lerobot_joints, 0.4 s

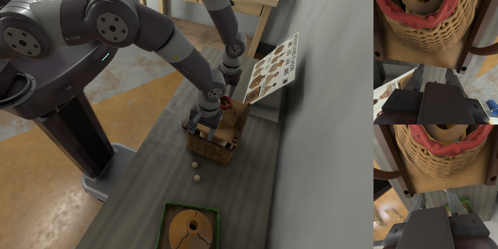R joints -26 71 -2 68 -1 44 -60, 529 35 190, -1 -2 -100, 100 -7 -1, 54. L joints 8 60 11 74 -1 36 -102, 543 263 190, 0 1 -100, -100 7 0, 55. Torso joints 889. Base. Camera 603 -359 766, -19 56 -80, 93 38 4
{"right_j1.pos": -25.9, "right_j2.pos": 71.1, "right_j3.pos": -2.3, "right_j4.pos": 68.0, "right_j5.pos": -1.0, "right_j6.pos": 44.3, "right_j7.pos": -59.6, "right_grip.pos": 58, "left_j1.pos": 8.3, "left_j2.pos": 59.5, "left_j3.pos": 10.6, "left_j4.pos": 73.9, "left_j5.pos": -1.0, "left_j6.pos": 35.7, "left_j7.pos": -101.5, "left_grip.pos": 58, "t1.pos": 888.6, "forward.pos": 0.0, "left.pos": 0.0, "turn_left.pos": 0.0}

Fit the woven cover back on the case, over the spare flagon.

{"right_j1.pos": -26.0, "right_j2.pos": 74.3, "right_j3.pos": -1.7, "right_j4.pos": 65.7, "right_j5.pos": 0.0, "right_j6.pos": 41.9, "right_j7.pos": -61.0, "right_grip.pos": 57, "left_j1.pos": 8.1, "left_j2.pos": 63.1, "left_j3.pos": 11.2, "left_j4.pos": 71.7, "left_j5.pos": 0.4, "left_j6.pos": 33.7, "left_j7.pos": -102.7, "left_grip.pos": 58, "t1.pos": 888.7, "forward.pos": -0.1, "left.pos": -0.1, "turn_left.pos": 0.0}
